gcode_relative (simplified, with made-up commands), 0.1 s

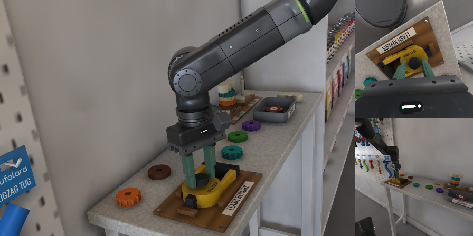R 430 307 54, 0 0 -100, 3 100 0, 40. Base. Camera -70 715 416, 76 -56 -34, -62 -78 -11

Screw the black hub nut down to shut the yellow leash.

G91 G1 X0.0 Y0.0 Z0.0 A0.0 B0.0 C-0.2 S0.3
